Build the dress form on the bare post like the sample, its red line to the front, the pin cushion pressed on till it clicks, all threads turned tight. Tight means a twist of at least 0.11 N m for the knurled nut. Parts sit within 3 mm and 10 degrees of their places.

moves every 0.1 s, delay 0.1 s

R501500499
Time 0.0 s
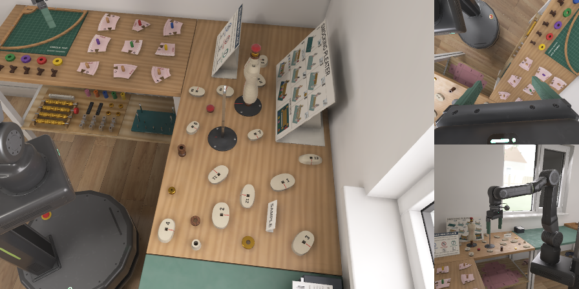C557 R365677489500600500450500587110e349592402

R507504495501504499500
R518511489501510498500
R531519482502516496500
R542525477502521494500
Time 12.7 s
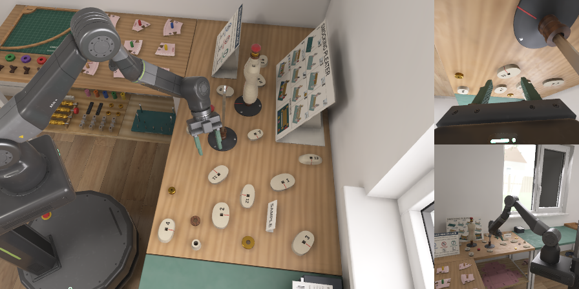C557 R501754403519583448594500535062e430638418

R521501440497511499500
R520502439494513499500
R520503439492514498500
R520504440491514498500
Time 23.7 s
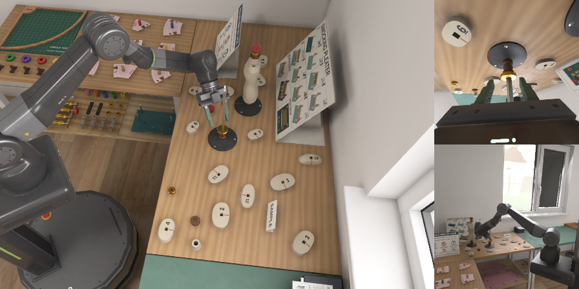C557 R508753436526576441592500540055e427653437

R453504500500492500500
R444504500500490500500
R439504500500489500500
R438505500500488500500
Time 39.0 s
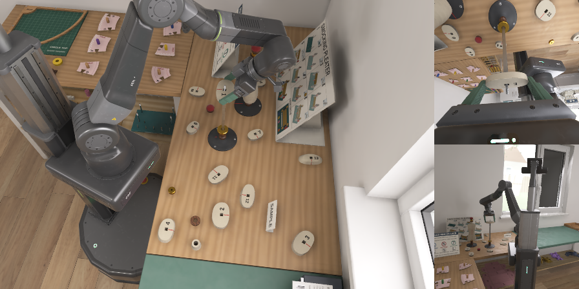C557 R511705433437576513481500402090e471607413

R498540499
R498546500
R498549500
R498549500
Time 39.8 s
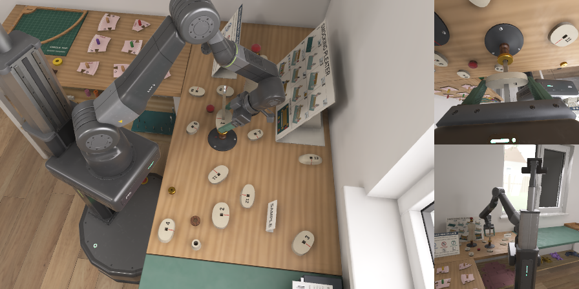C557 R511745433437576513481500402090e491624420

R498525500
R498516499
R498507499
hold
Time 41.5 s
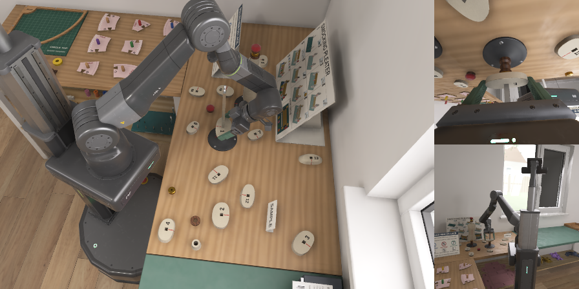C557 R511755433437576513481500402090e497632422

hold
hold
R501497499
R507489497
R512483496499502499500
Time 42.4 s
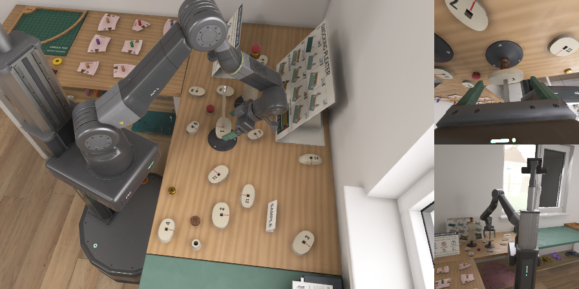C557 R516750430442579518471500404104e495628418

R506501480494529488500
R506502477492531487507
R506503474490531488500
R506503471488531490500
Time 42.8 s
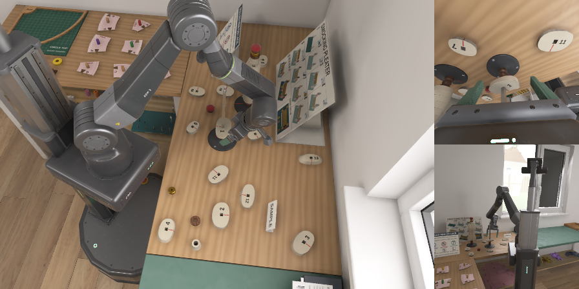C557 R519750422466589529434500425104e489619409

R505503469486531491500
R504503467485530492500
R503503465484530494500
R503504464484530496500
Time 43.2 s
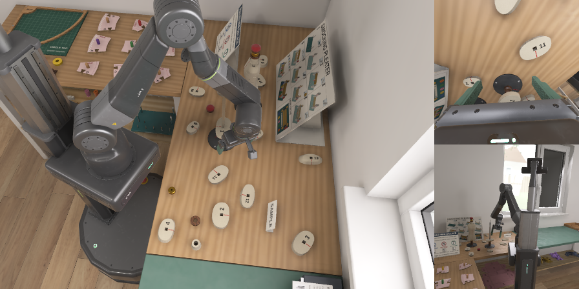C557 R522752409491598520407499463110e482613404

R502504465484529497500
R500505465484528499500
R498505465484528501500
R498505464484530503500
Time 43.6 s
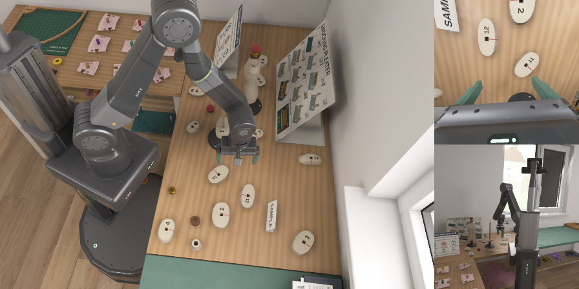C557 R523754393500600499400500508110e482613404

R496505464484531505500
R495506465484531507500
R494506466486531509500
R493505468487531510500
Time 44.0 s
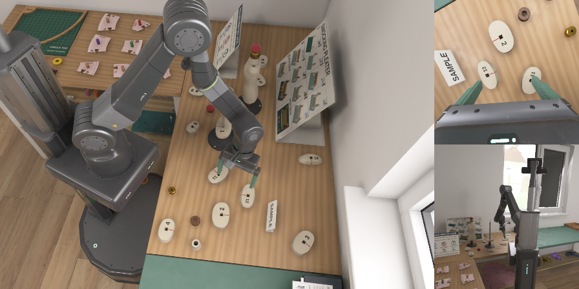C557 R521757378486597478414499551110e489618401

R492505471488531511500
R492505473489530512500
R492505475491530514500
R492505477493531515500
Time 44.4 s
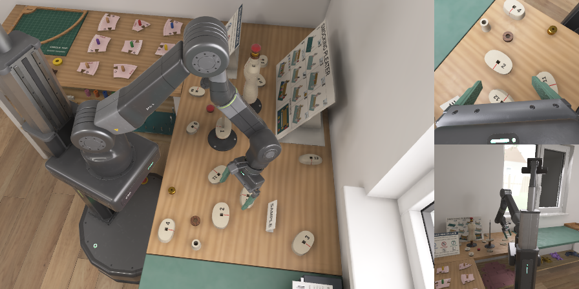C557 R519759365459588474447500585110e499628394

R492506480495530515500
R492506482497528514500
R493505486499523512500
R493506490500518509500
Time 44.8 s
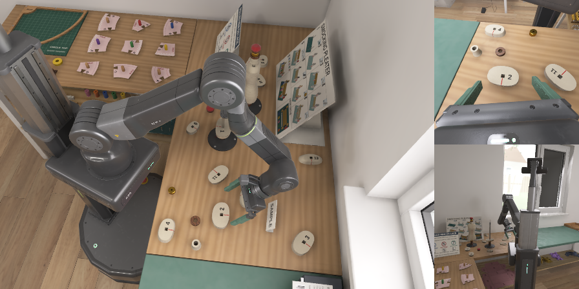C557 R516762356433574493490500600110e508642381

R490510495500510505500
R489512499500504502500
R493508500
hold
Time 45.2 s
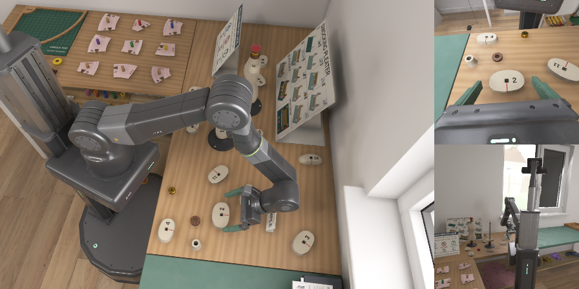C557 R512766353426567506508500600110e511649374

hold
R500499500500500500500
hold
R498501500
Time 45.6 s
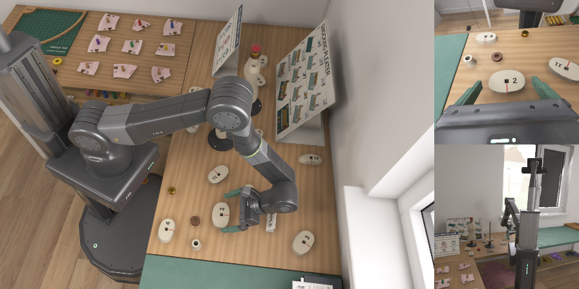C557 R512767353426567506508500600110e512650374

R494507500
R491511500
R492510500
R494507500
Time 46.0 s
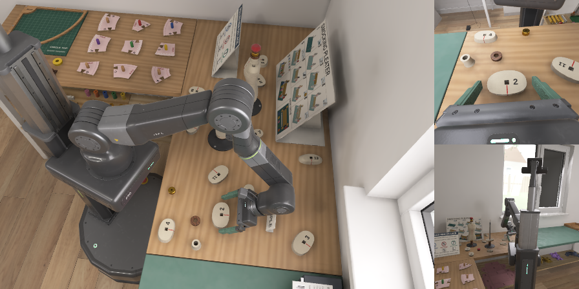C557 R509770353426567506508500600110e512651374

hold
R498501500
R499500500500500500469
hold
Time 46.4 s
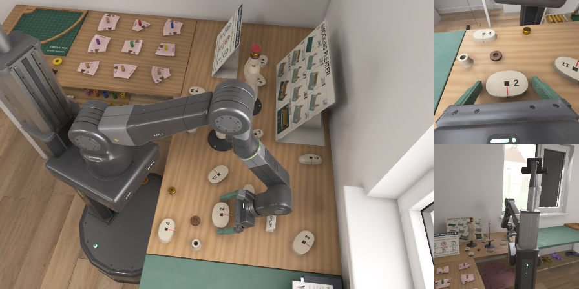C557 R508772353426567506508500600110e513652374

R499499500
hold
hold
hold
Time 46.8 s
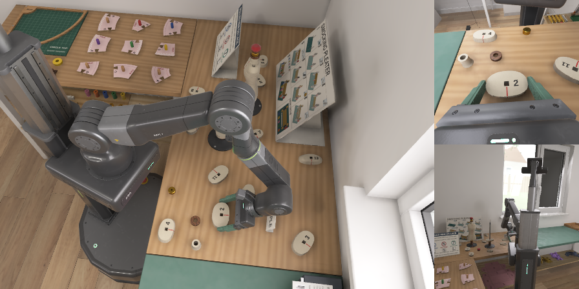C557 R508772353426567506508500600090e513652374

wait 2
R499486501500499500500
R499471503500496499500
R498460508500486497500
R498454514500477496500
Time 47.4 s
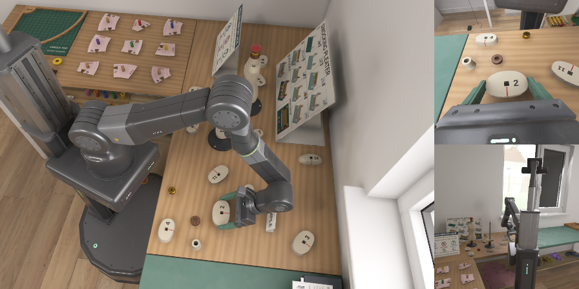C557 R508766354426567504505500600090e510647375

R498454519501471496500
R499457520501468496500
R500461520501467496500
R500465521502466496500
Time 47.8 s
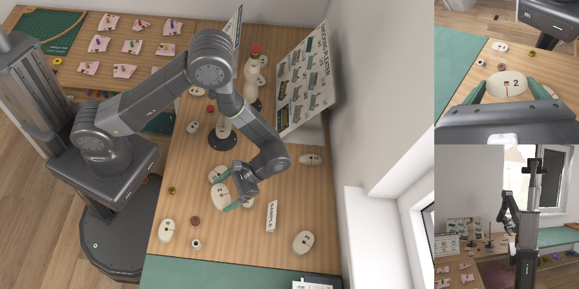C557 R508746361435572475465500594090e498627392

R500469522503466497500
R501471523503467497500
R502473523503467498500
R502474523503467499500
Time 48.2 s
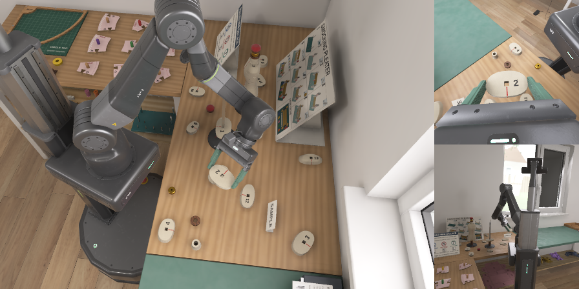C557 R509732371459576450423500564090e481612405

R502475524502467499500
R501474526501467499500
R501473528501466500500
R501472529500466500500
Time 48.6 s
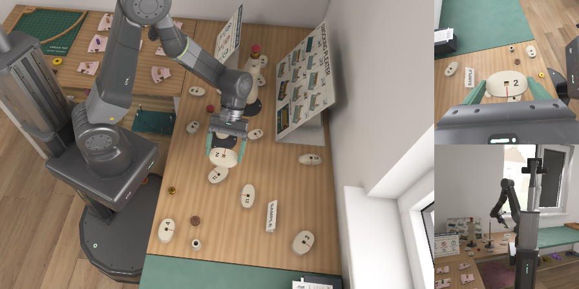C557 R510721382489578439402500518090e463602411

R501470530499467499500
R500468531498467499500
R500467533496467499500
R500467535496467498500
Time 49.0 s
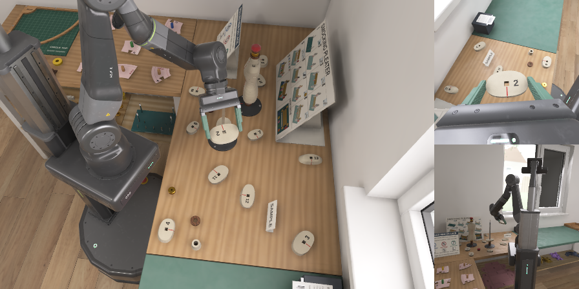C557 R511708396522577440406500466090e443594409

R501469536496467497500
R501472537496467496500
R502480538497467496500
R502488538498467496500
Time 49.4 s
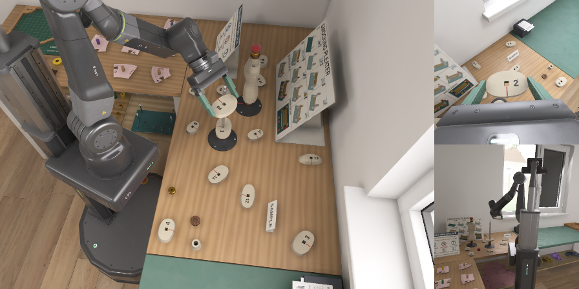C557 R511694412552571454434499425090e426591401

R503496535499470497500
R503502531500474498500
R503505524501479499500
R502505517501485499500
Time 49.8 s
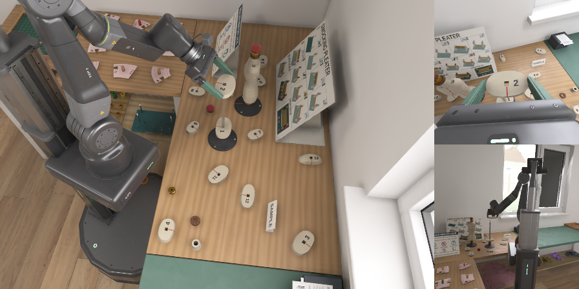C557 R512691428571567480474499404090e421590397

R501503508
R501501501500498500500
hold
hold
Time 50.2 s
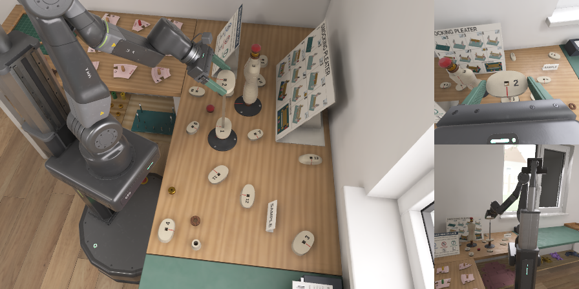C557 R513693433574567490487500401090e421590397

hold
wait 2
R501500499
hold
hold
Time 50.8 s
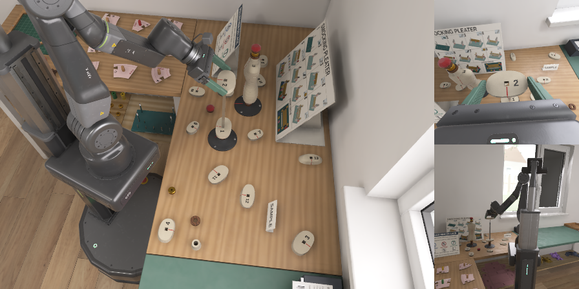C557 R513693432574567490487500401090e421590397

hold
R499502500
R498506500
R499510499
R500512499
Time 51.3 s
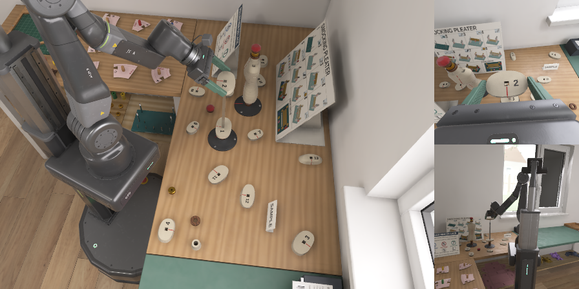C557 R513695433574567490487500401090e422590397

R500514499
R500516499
R500516500
R500517499
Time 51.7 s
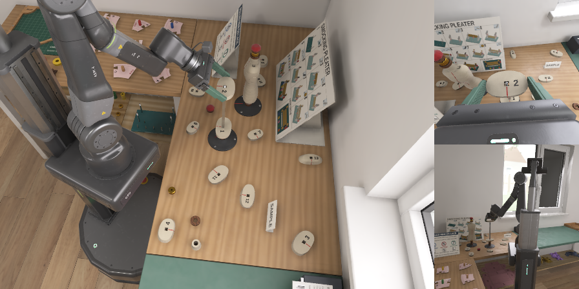C557 R513701433574567490487500401090e427591401

R500525499
R500536500
R500547500
R500553499
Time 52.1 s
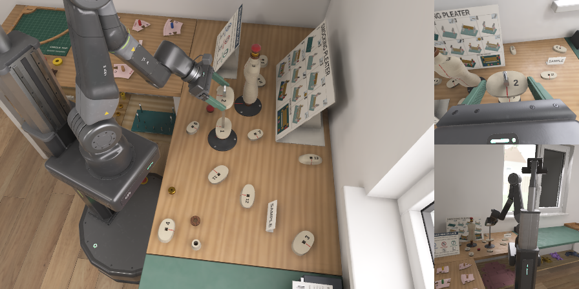C557 R513714433574567490487499401090e438593409

R500556499
R500556500
R500551500
R500544500
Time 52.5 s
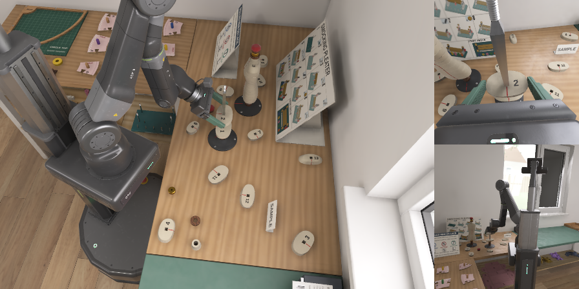C557 R513739433574567490487499401090e467607423

R500532500
R500520499
R500509499
hold
